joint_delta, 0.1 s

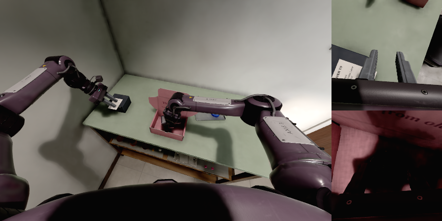R joints 73 22 -97 91 -67 -34 152, 509 -41 28, 33 1 -94, 3 -100 0, 58. L joints 81 48 -81 56 -83 28 8, 580 288 163, 0 -57 -82, -100 0 0, 30. Torso joints 762. Base. Head -2 52. Camera 132 -1 656, 61 -2 -79, -3 -100 0

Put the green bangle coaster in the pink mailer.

R492498495492513495489512 L500500500499500500500500 B500500500
